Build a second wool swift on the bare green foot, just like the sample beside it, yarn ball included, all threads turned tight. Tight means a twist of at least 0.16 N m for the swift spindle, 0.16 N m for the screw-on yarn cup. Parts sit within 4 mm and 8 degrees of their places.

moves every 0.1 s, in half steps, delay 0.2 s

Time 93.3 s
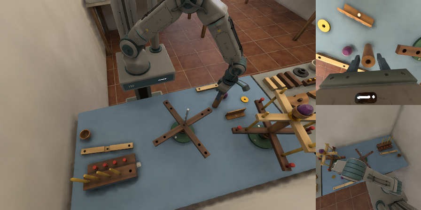C558 R584677372500600500427500431051e527553395

R500500500
R500500500500500500460
R500500500500500500460
R500500500500500500460
R500500500500500500490
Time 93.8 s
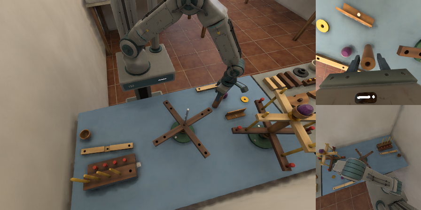C558 R584678372501600500427500431038e528554395

R500500500500500500490
R500500500500500500490
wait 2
R498482499
R493460496
R483434486
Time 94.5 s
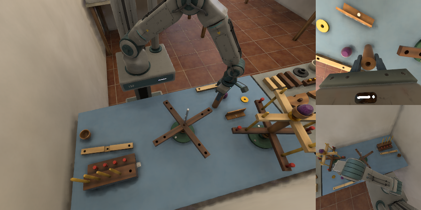C558 R584677372500600500427500431037e527553395

R471418476
R460410462
R454410453
R452414446
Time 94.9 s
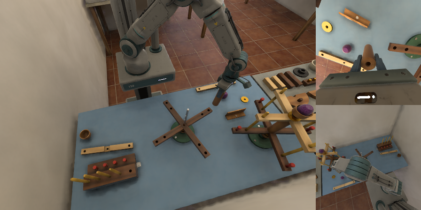C558 R579662368501600500427500431037e518544396

R451416444
R450418441
R450418438
R451420436
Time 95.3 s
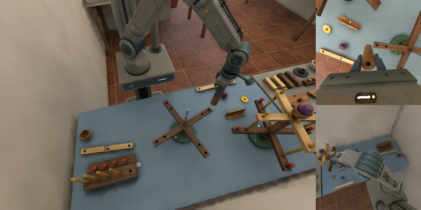C558 R569645357501600500427500431037e506536395

R449424435
R446426436497500501500
R443428438
R439430440
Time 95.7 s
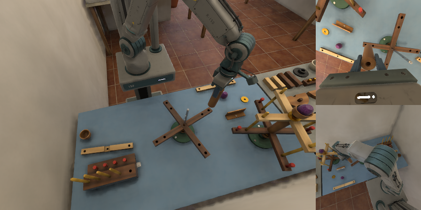C558 R560631345501600500427500431037e498533394

R433434441
R428440445
R427448451
R433462463
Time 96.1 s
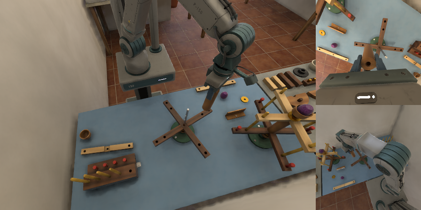C558 R546616332501600499427500431037e488529394

R447474472
R458484480
R468492483
R479496491
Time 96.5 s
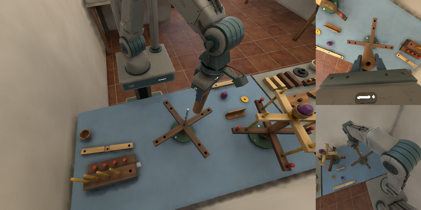C558 R534610326501600499427500431037e483527395

hold
hold
R500500500
hold
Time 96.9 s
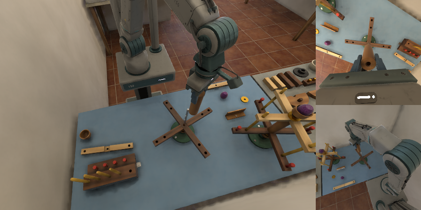C558 R532609324501600499427500431037e482527395

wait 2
R487504513
R476508525
R473512526
R482516517
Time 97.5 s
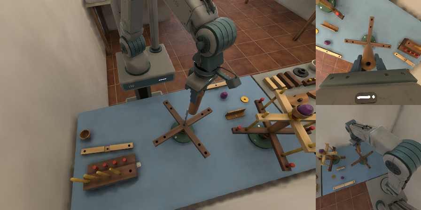C558 R530610327501600499427500431037e480526397

R493522507
R498518503
R500510500
hold
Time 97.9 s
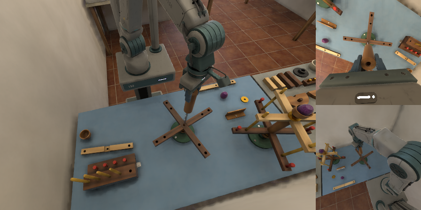C558 R527614329501600499427500431037e479525398

hold
hold
R499520502
R500544500
R500574500
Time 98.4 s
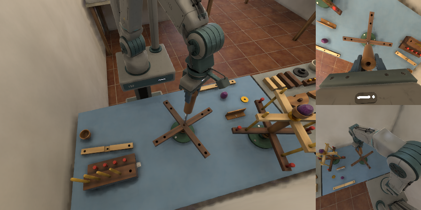C558 R527615329501600499427500431037e480525398

R501592498
R500606500e535520468
R500608500
R502600501
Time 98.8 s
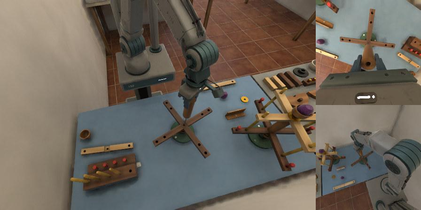C558 R527628329501600499427500431037e482527394

R500586500
R500564500
R500542500
R500520500
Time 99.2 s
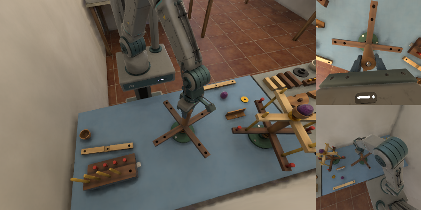C558 R527650329501600499427500431037e491533385

hold
hold
hold
R500500500500500500511
